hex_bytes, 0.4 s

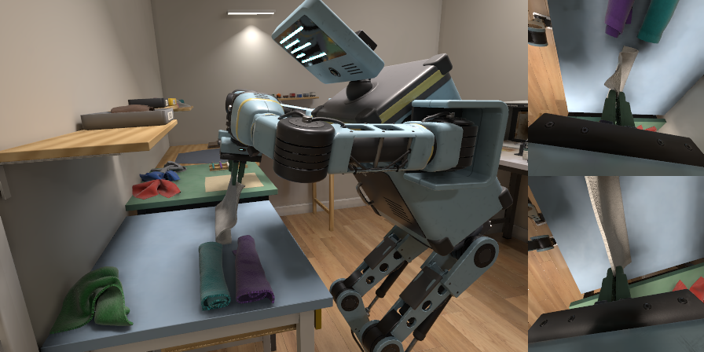R -117 227 1002, -16 98 -6, -97 -17 -19, 3. L -90 229 845, -21 95 21, -97 -17 -19, 4. Base. Camera 1162, -1 25 97, 100 5 0

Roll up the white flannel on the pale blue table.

7FA69F8BB8747FD807FFF82E6A18AD8708007DDFFF800800800
